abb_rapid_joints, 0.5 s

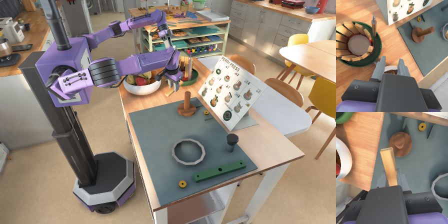R joints 123 36 56 87 -35 -76 24, 584 -149 1114, 13 24 -96, 59 -79 -12, 26. L joints 98 47 99 78 -48 -95 32, 631 211 1188, 27 -39 -88, -52 -83 21, 34. Torso joints 827. Base. Camera 401 -1021 1674, 13 76 -64, 98 -18 -1
T_ROB_R: MoveAbsJ [122.6,35.7,56.0,86.8,-35.0,-76.2,24.1], vmax, fine, tool0;
T_ROB_R: g_MoveTo 26.0;
T_ROB_L: MoveAbsJ [98.2,46.7,99.2,78.0,-47.9,-95.5,32.2], vmax, fine, tool0;
T_ROB_L: g_MoveTo 34.0;
Set_torso [826.7];
Set_base [0.0,0.0,0.0];

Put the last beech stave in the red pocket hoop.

T_ROB_R: MoveAbsJ [118.2,42.0,64.7,99.6,-39.8,-64.8,6.3], vmax, fine, tool0;
T_ROB_R: g_MoveTo 1.0;
T_ROB_L: MoveAbsJ [98.3,60.4,99.3,106.0,-49.0,-78.2,59.9], vmax, fine, tool0;
Set_torso [827.9];
